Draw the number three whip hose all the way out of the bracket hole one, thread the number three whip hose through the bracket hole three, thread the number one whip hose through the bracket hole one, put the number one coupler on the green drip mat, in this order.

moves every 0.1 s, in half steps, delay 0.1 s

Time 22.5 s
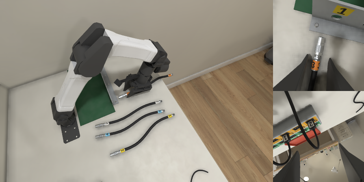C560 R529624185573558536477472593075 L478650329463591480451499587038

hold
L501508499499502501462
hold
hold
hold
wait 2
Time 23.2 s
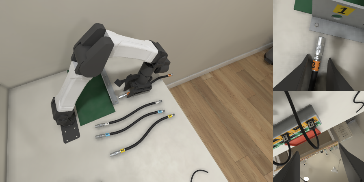C560 R529624185573558536477472593075 L478650329463591480452499587017

hold
hold
L499500504501500499500
L496482513501496496500
L486472533501496496500
L467466568
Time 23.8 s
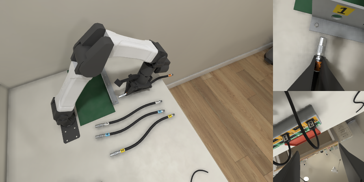C560 R529624185573558536477472593075 L478650330464591480451500587012

L453472592500502500500
L443480600500508503500
L440488586500510503500
L444496563499506504500
L455498537
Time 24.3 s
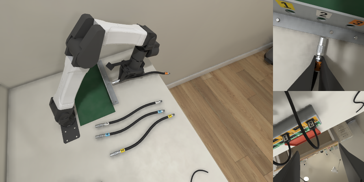C560 R529624186573558536476472593075 L468645348464591481453499588012

L464498521
L474498511
hold
L494494503500502500500
hold
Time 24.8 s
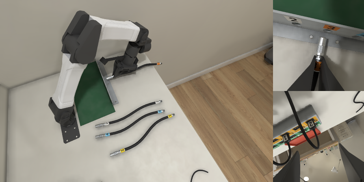C560 R529624185573558536477472593075 L462646354462591480454500589012

hold
L490490502
L486490503
L482490502
L480492501
